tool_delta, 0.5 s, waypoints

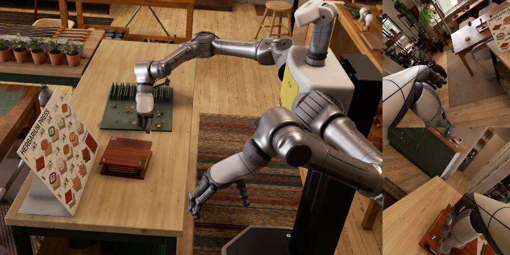R -117 979 1441, 0 100 0, 2 0 -100, 4, tips 17 37 122, 18 67 124, 7 48 70, -11 45 62. L 104 699 743, 0 100 1, 97 0 26, 104, tips 9 10 133, 25 -112 135, 6 -113 135, -11 -113 131. Base. Camera 1107, 3 55 83, 100 -6 0

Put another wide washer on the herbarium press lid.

R499498528500500500496t500505498i501495498m500500500r500500500 L500500500 B500500500
